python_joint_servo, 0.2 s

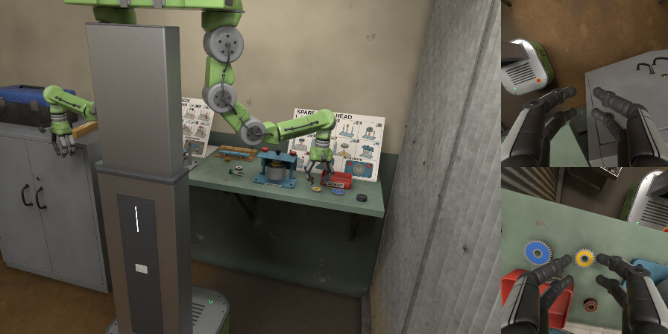R joints 55 -4 35 70 136 125 -24, 318 -534 48, 0 0 -100, -26 97 0, 35, tips 18 -26 147, 18 25 147, -18 25 146, -18 -26 147. L joints 80 -21 60 61 137 124 -53, 146 571 71, 0 0 -100, 34 94 0, 24, tips 19 20 146, 18 -20 147, -18 -20 147, -18 19 147. Torso joints 806. Base. Camera -1030 -613 626, 89 25 -37, 28 -96 4
right.servo_j([0.958, -0.072, 0.610, 1.220, 2.371, 2.190, -0.419])
right.gripper.move(0.035)
right.move_thumb(0.018, -0.026, 0.147)
right.move_index(0.018, 0.025, 0.147)
right.move_middle(-0.018, 0.025, 0.146)
right.move_ring(-0.018, -0.026, 0.147)
left.servo_j([1.401, -0.373, 1.046, 1.066, 2.395, 2.156, -0.931])
left.gripper.move(0.024)
left.move_thumb(0.019, 0.020, 0.146)
left.move_index(0.018, -0.020, 0.147)
left.move_middle(-0.018, -0.020, 0.147)
left.move_ring(-0.018, 0.019, 0.147)
torso.move(0.806)
base.move(0.000, 0.000, 0.000)

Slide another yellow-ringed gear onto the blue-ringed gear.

right.servo_j([0.961, -0.070, 0.589, 1.218, 2.391, 2.157, -0.402])
left.gripper.move(0.023)
left.move_thumb(0.018, 0.020, 0.147)
left.move_index(0.018, -0.020, 0.146)
left.move_ring(-0.018, 0.020, 0.147)
